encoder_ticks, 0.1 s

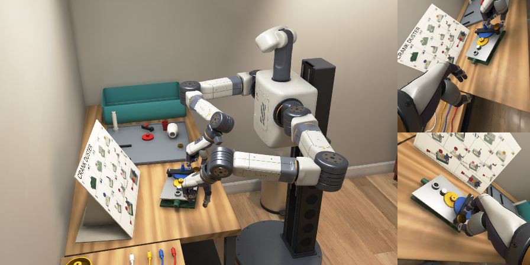R joints 90 -6 -91 100 56 -105 113, 445 139 84, 0 1 -100, 98 -21 0, 10, tips 14 29 124, 15 65 125, 7 45 63, -10 43 56, -22 42 51. L joints 84 85 -76 99 113 -67 -39, 489 411 132, 0 0 -100, -64 77 0, 40, tips 15 -20 124, 23 -75 125, 6 -75 125, -10 -41 65, -22 -39 59. Torso joints 607. Base. Camera 677 1453 926, -16 -88 -45, -98 20 -2
3068,1979,1010,3180,2683,856,3339,10,14,29,124,15,65,125,7,45,63,-10,43,56,-22,42,51,2998,3012,1179,3178,3335,1284,1603,40,15,-20,124,23,-75,125,6,-75,125,-10,-41,65,-22,-39,59,607,0,0,2048

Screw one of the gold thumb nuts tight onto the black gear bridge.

3104,1898,982,3055,2810,764,3567,0,16,38,123,16,56,123,7,45,63,-10,43,56,-21,41,52,2995,3011,1183,3178,3334,1283,1604,40,15,-19,124,23,-75,125,6,-75,125,-10,-41,65,-21,-39,59,607,0,0,2048
